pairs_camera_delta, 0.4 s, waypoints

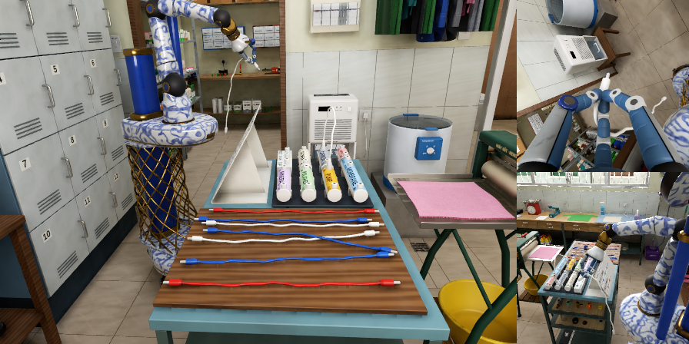R -31 -536 1689, 50 50 71, -78 62 11, 1, tips 0 -9 148, 5 3 146, -8 7 148. Base. Camera 1345, -4 -93 -37

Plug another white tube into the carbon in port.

position x=+0 y=+0 z=+0 rotation rx=-0.1 ry=-0.1 rz=+0.0 grip=-1 thumb thumb_x=+0 thumb_y=+8 thumb_z=-4 index index_x=-7 index_y=-4 index_z=-4 middle middle_x=+10 middle_y=-8 middle_z=-6 | base forward=+1 left=+17 turn_left=-2.8
